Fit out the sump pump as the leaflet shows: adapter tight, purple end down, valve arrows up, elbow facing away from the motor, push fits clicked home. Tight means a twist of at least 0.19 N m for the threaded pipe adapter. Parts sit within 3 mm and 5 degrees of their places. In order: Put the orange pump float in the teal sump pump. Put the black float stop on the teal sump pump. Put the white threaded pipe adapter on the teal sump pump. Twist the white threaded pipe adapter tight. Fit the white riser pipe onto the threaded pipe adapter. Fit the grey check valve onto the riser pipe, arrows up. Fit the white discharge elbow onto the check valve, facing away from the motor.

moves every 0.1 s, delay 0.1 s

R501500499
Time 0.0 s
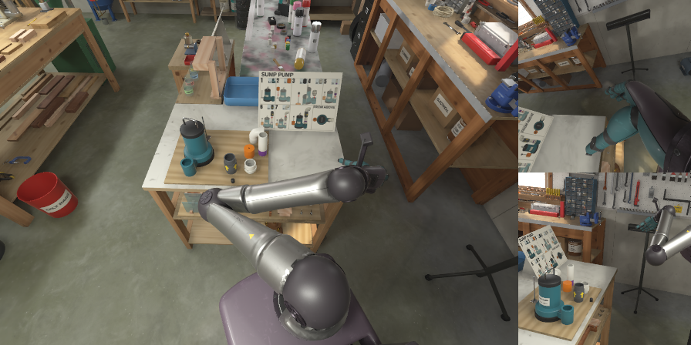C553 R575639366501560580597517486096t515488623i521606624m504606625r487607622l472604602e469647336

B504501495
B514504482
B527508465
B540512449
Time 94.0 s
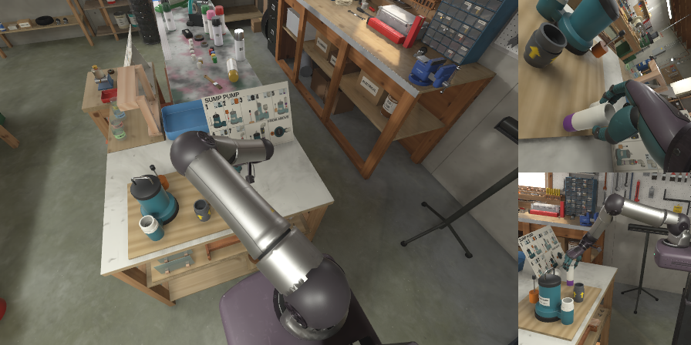C553 R468697405489596527401486509040t515520625i524574625m506574626r490540566l479539560e465594336

Rt502526492i499489497m500489495r500500497l500500497
Rt504540484i498481495m500482493l501500497
Rt504540483i498480494m500481492r500500497
Rt504541483i497477493m499478492r500500497l501501498
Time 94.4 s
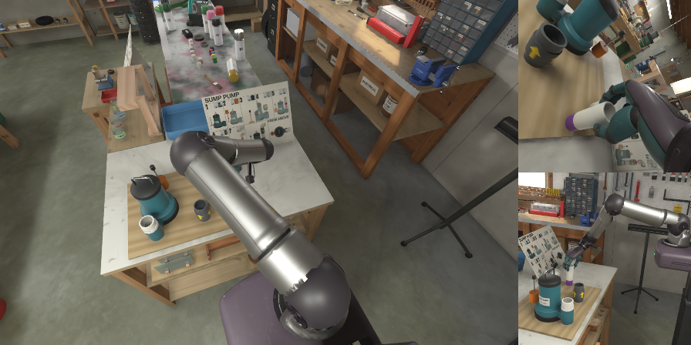C553 R468697405489596527401486509034t516523624i524572625m506572625r490540563l479539557e465594336

Rl501500498
Rt504538484i497478494m499479493r500500497l500500498
Rt504535487i498481495m500483494l500500498
Rt503531489i498484496m501485495r500501497l500500498
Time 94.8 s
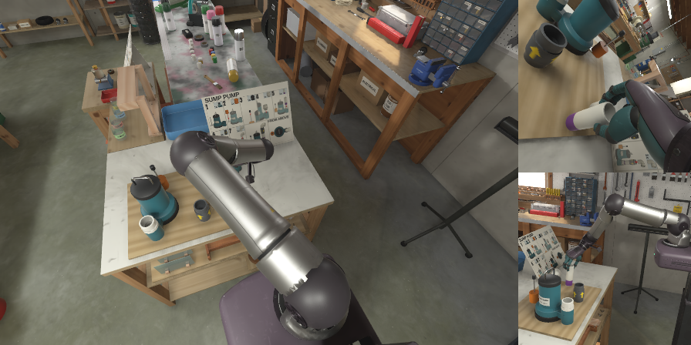C553 R468697405489596527401486509034t515523624i524572625m505571625r491540560l479540554e465594336

Rt502527492i498486497m501487496l500501498
Rt502524493i498487497m501489496r499501498l500501498
R500493496t503534487i498482495m500483494r499501499
R497482491500499499500t505541482i497478493m499480492l500501499
R491470482500498499500t505544481i497475493m499477491r500501499
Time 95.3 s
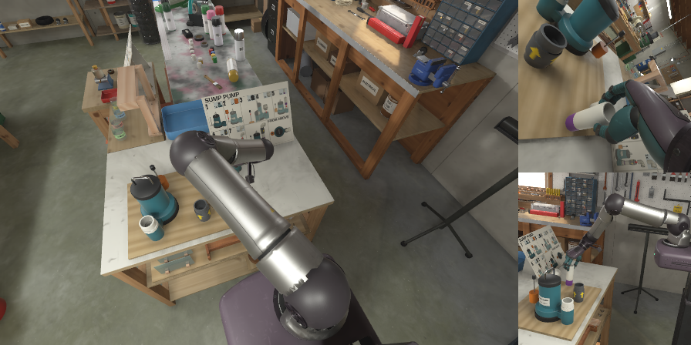C553 R468697405489596527401486509034t515523624i525572625m506571625r490542557l479541552e465594336

R485462471500496499500r500501499e486469470
R481459462499495499500r500501499e485466464
R478459457499494500500
R476459456499494499500
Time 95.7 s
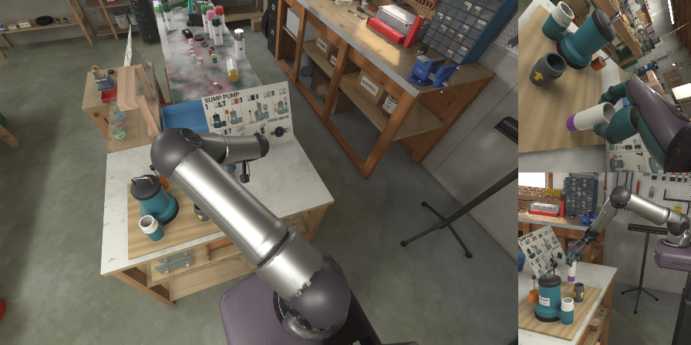C553 R462685396489596526401487504033t515522624i525570626m506570625r490543556l478541551e461585328

R476460455499494500500t506545479
R476460454499494499500
R476460453498494500500e499464451
R473462454498493499500
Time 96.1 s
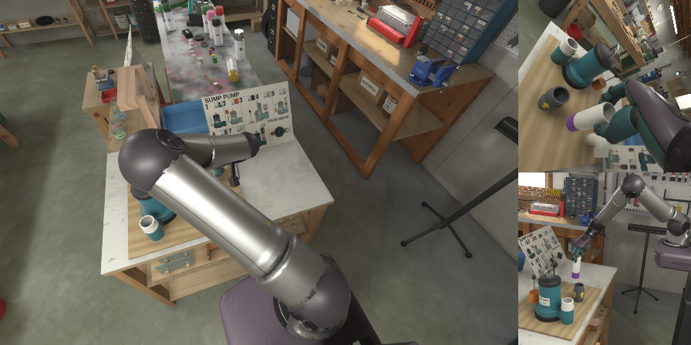C553 R454672381488596525401488498033t515523624i525570626m506571625r490543556l478541551e459571313

R469466455498493500500
R462472458499493499500
R456480462499493500500
R449489466499493499500e497493463
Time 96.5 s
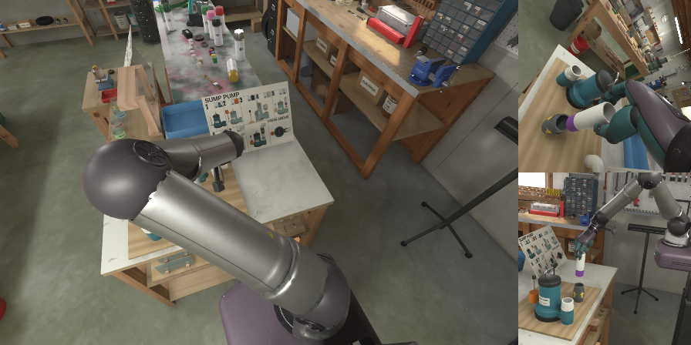C553 R443661366487597523401489490033t515523624i525571626m506571625r490543556l478541551e460560296

R444498471499493500500t507544480i495476491e492503471
R442504475499494500500e488510477
R443508479499494500500
R446509481499495500500
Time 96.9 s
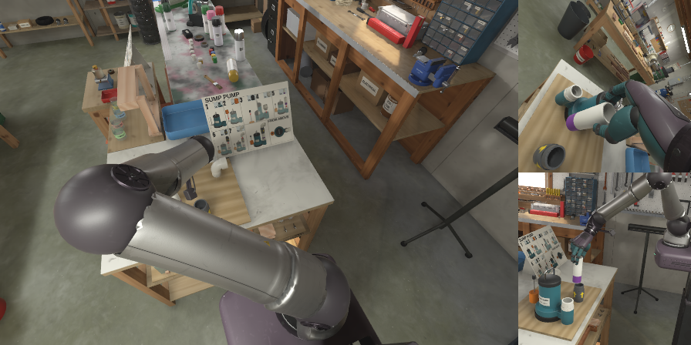C553 R424660357486597520402489483034t517522624i523571625m506570625r490543556l478541551e458559285

R450509483499495500500
R456509484500495500500
R461508486500496501500e489515493
R469510488500496501500
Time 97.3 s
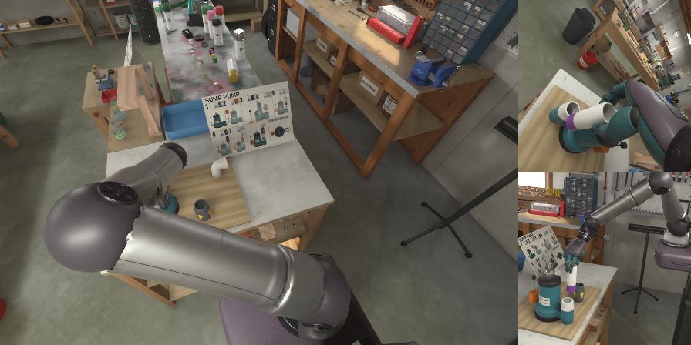C553 R407664351485597518403490477033t517522624i523571625m505570625r490543556l478541551e455564282

R476511491t503545480m500480492
R484511494
hold
hold
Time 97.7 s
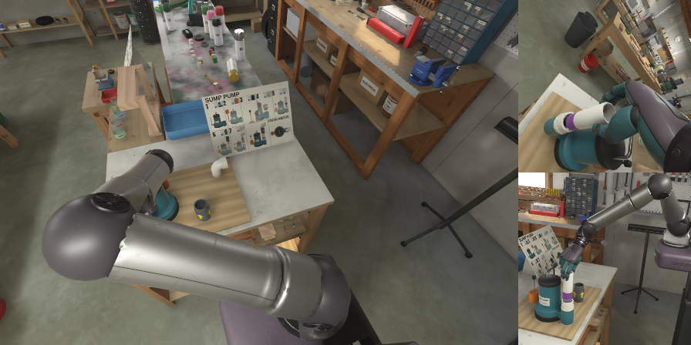C553 R399667349484597518404489474033t517522624i523571625m505570625r490543556l478541551e451568281

R501499499
hold
Rt502545480i498476492
hold
R501500499499499499500
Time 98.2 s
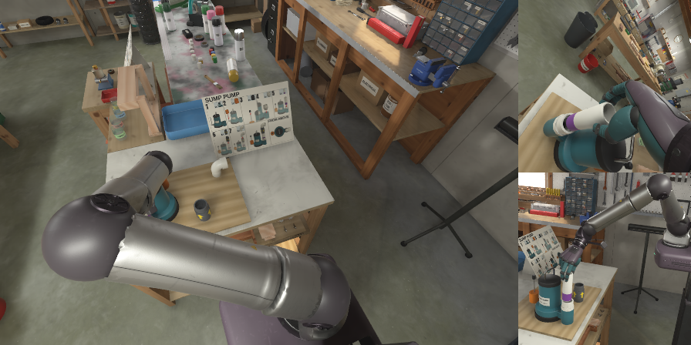C553 R398668348484597518404489475033t516522624i523571625m505570625r490543556l478541551e451569281

R502501499498499497500
hold
hold
hold
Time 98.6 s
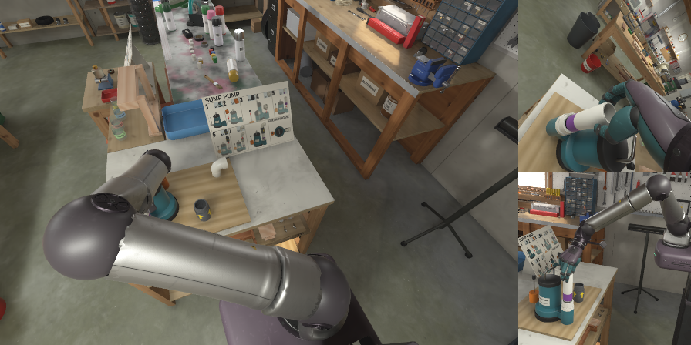C553 R398668348486598516404491474033t514523624i524571625m505571625r490543556l478541551e451569281

hold
R501499500500500501500
R501501500500500502500
R502503500
R502505499
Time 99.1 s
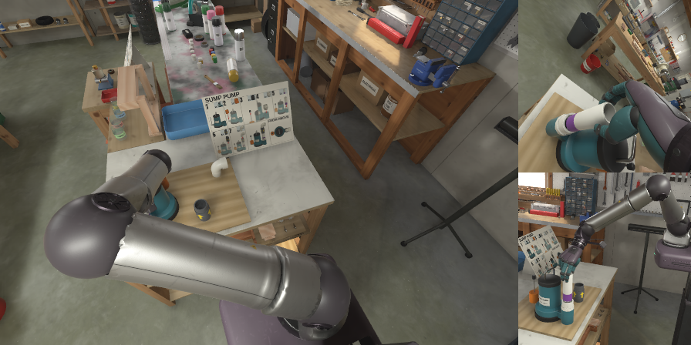C553 R398669348485598516404490474033t514523624i524571625m505571625r490543556l478541551e451569282

R502506499499500501500
R502506499
R502507500
R501499500500500500500t507544480m500478491
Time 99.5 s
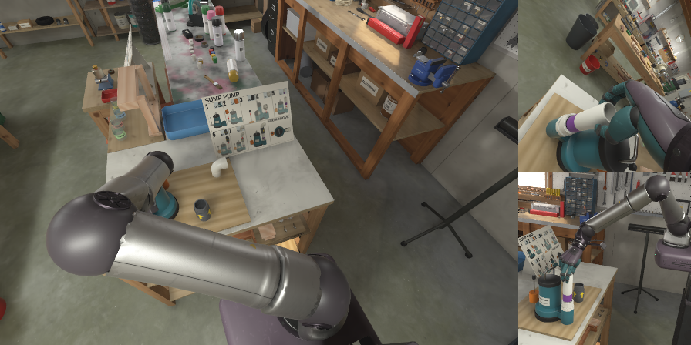C552 R398670348484598515404488474033t513523624i524571625m505571625r490543556l478541551e450570283

hold
hold
hold
hold
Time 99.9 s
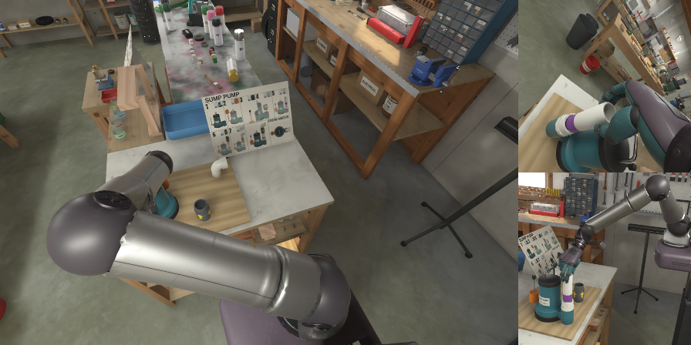C553 R398669348485598515404489474033t514523624i524571625m506571625r490543556l478541551e450570283

hold
R502498499
R502496499
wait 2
Rt508544480
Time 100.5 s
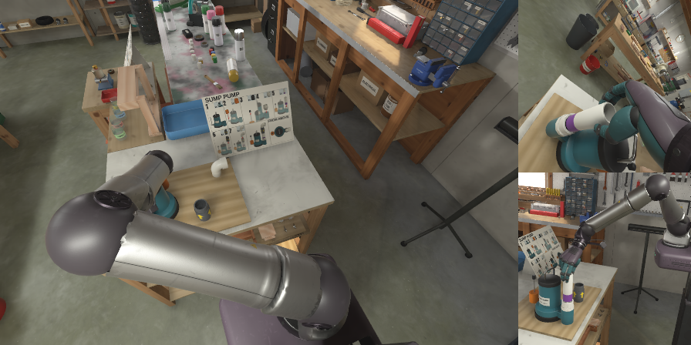C553 R398669348484598515404489474033t514523624i524571625m506571625r490543556l478541551e451569282

hold
hold
hold
R501499500
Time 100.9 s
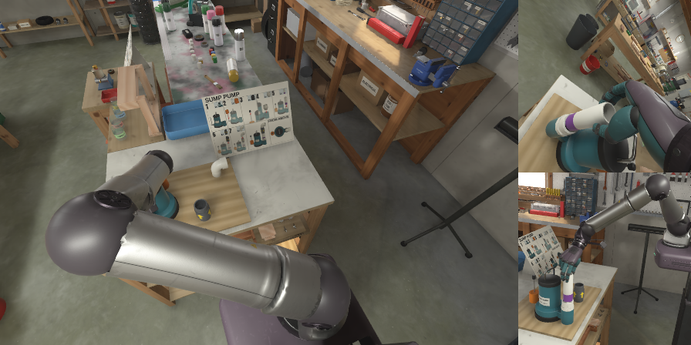C553 R398669348484598515404489474034t517522624i524571625m506570625r490543556l478541551e451569282

R501501500
R501503500
R502505499
R502506499t504545480i497475492m500479492
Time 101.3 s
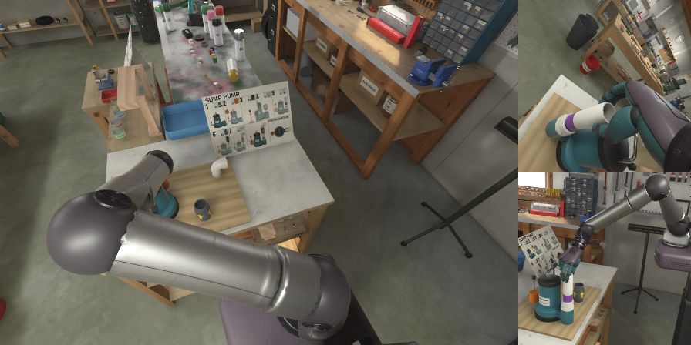C553 R398669348484598515404489474033t517522624i524571625m506570625r490543556l478541551e451569283

R502507499
hold
R501499499
hold
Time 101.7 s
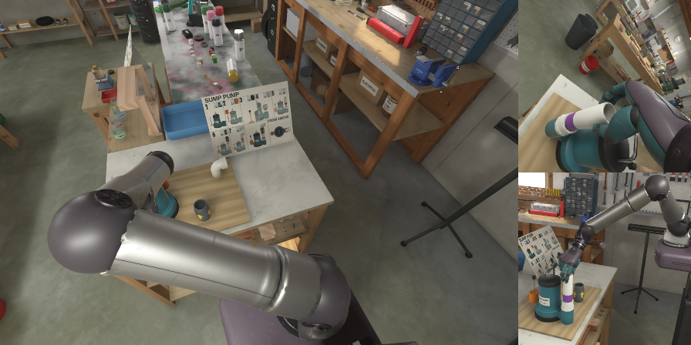C553 R398670349484597515404488474034t516522624i524571625m507570625r490543556l478541551e450570283

R501499498
hold
hold
hold
R502498499
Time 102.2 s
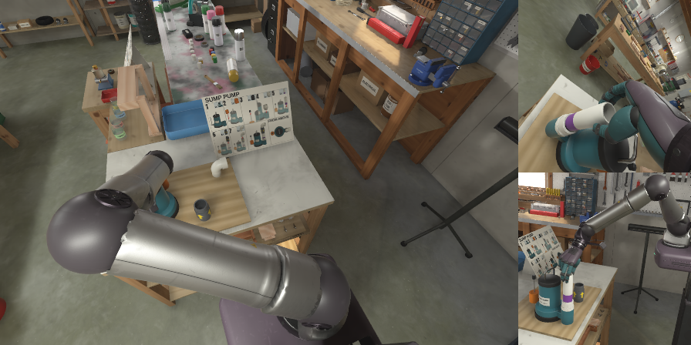C553 R398669348484598515404489474034t516522624i524571625m507570626r490543556l478541551e451569283

R502496499
hold
hold
R501498499
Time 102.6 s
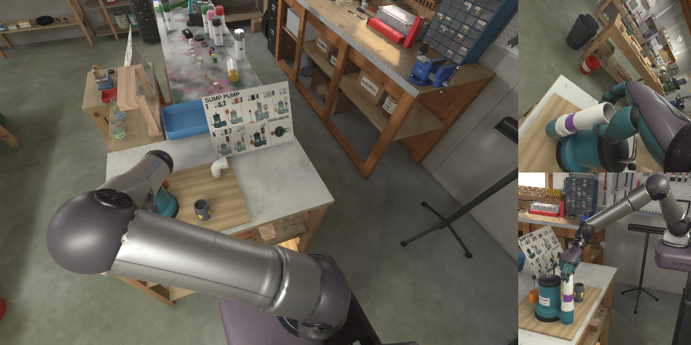C553 R398669348484598515404489474034t516522624i524571625m507570626r490543556l478541551e451569283

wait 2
R501498500501501500500
R501498500502501500500
hold
R501498499
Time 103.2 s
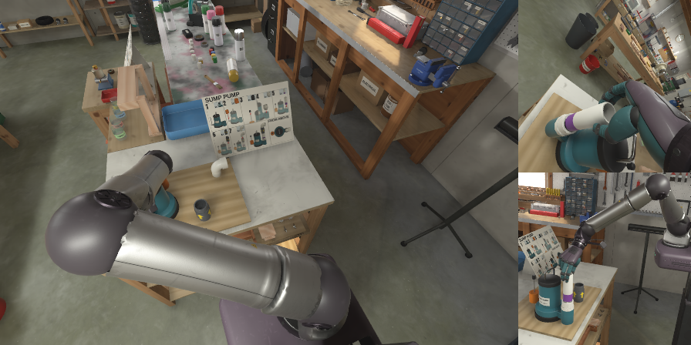C553 R398668348485598516404489474034t516522624i524571625m507570626r490543556l478541551e451569282

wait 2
R502499499
R502500499
R502502499500499500500
R502504499
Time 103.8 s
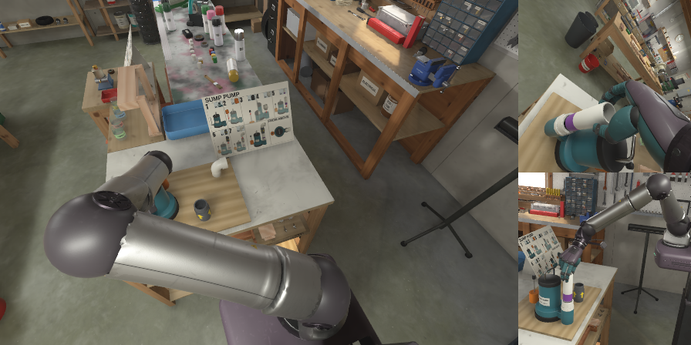C553 R398668348485597517404489475034t516522624i524571625m507570626r490543556l478541551e451568282

R502505500
R502506500500500500500
R502505500
hold
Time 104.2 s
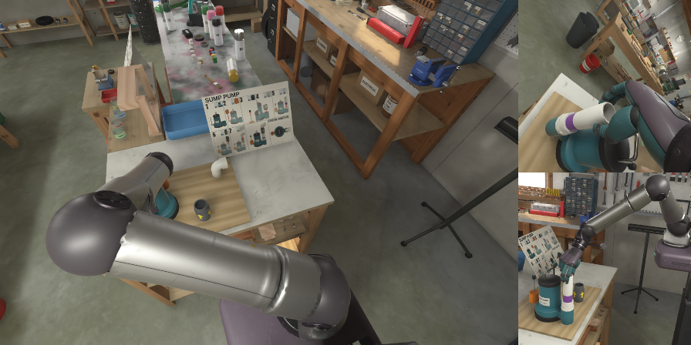C553 R398670348485597517404489474034t516522624i524571625m507570626r490543556l478541551e451569283

R501501499
hold
Rt503545480
hold
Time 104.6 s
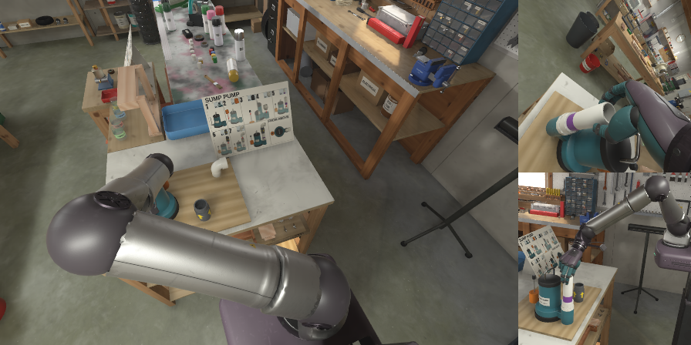C553 R398671348485597517404490474034t516522624i524571625m507570626r490543556l478541551e450570283

hold
R502501500
R502504500
R502507500
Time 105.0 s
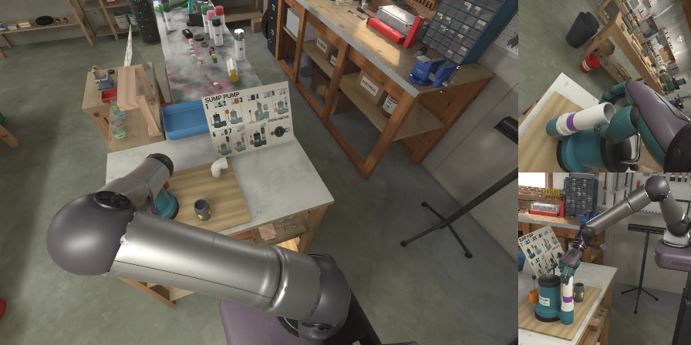C553 R398672348485597517404489474034t514523624i524571625m507571626r490543556l478541551e450570283

R502508499t506544481
R502508499
R502508499
R502508499
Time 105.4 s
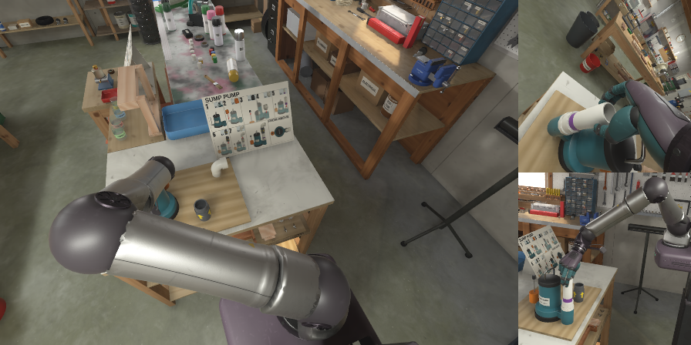C553 R398674348485597517404489474034t515523624i524571625m507571626r490543556l478541551e449572284

R501508499
R501509499
R502512500
R502512500t507544480m498478491
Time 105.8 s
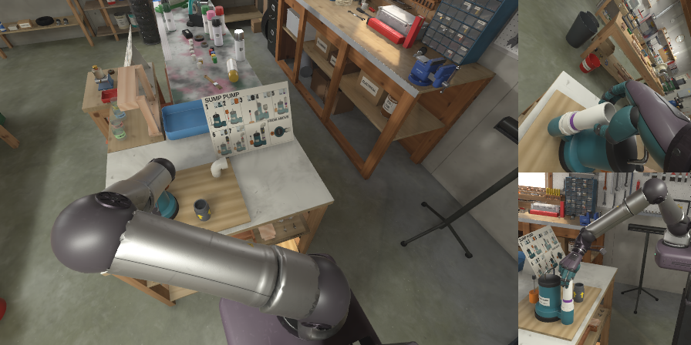C552 R398676349484597517404489474034t514523624i524571625m507571626r490543556l478541551e448573285

Rt506544480i497477492m498477490
hold
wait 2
R503508500
R503505500
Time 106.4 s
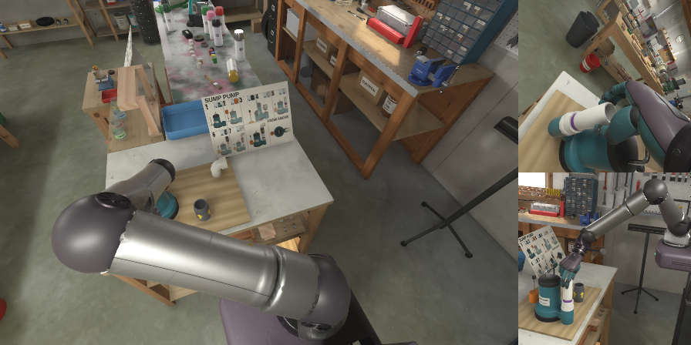C552 R397676349484597517404489474033t513522624i524570625m505570625r490543556l478541551e448573285

R503503500
R502502500
R502502500
hold
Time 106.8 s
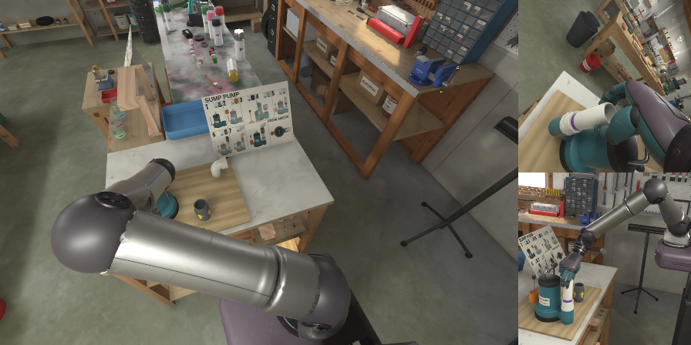C553 R398676348485597517404489474033t514522624i524570625m505570625r490543556l478541551e449573284

hold
R502501500
R502499500
R502498500e499501497
R502497500e499501497
R502497499
hold
R502497499
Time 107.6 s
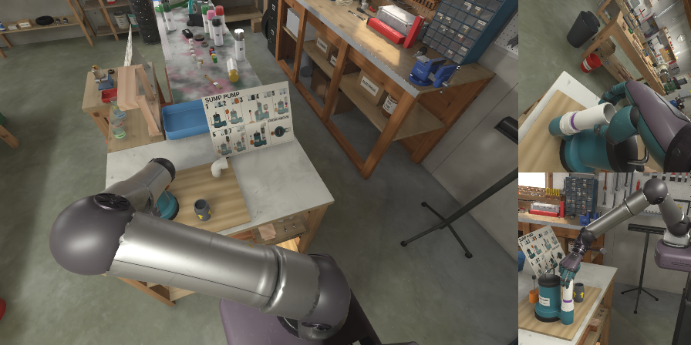C553 R399676348485597517404490474033t514522624i525570625m505570625r490543556l478541551e449573284

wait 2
R501498499t504538486i497481495m501481493
R501500499t504533489i497484496m501484494
Rt503530491i498486497m500486495
Rt502527492i498487497m500487495
Rt502525493i498488497m500488496
Rt502519496i498491498m500491497
Rt500507499i500497499m500497499
Rt500499500i500501500m500501500
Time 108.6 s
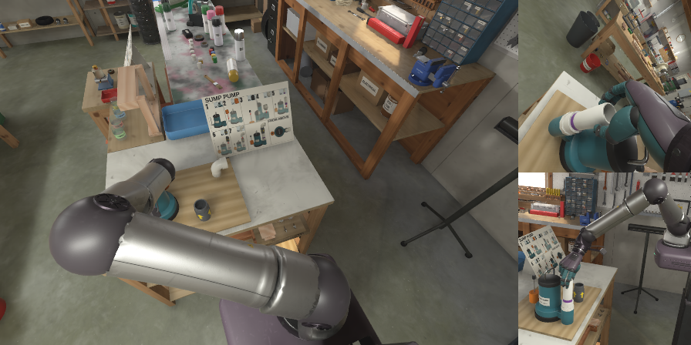C553 R398676348485597517404489474035t514521625i524571625m506571625r490543556l478541551e449573283

Rt500498500i500503500m500503500
Rt500496500i500505500m500505500
Rt501493500i500509500m500508500r500500503l500499501
Rt501495500i500505500m500505500r500499504l500498505
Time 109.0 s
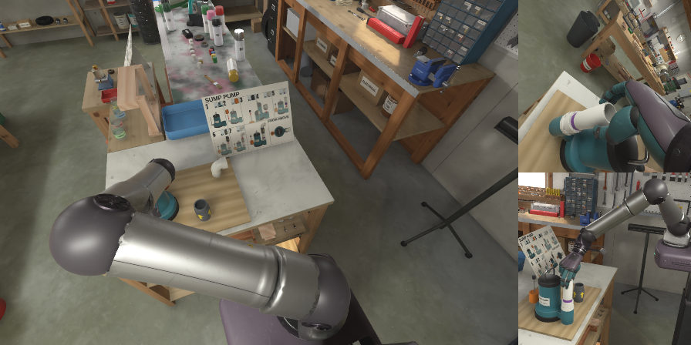C553 R398676348485597517404490474043t514517625i524575625m506575626r490543556l478541551e449573283

Rt501499500i499501500m500501500r500498507l500499504
Rr500499504
Rr500501503l501500502
Rt500501500r500500502
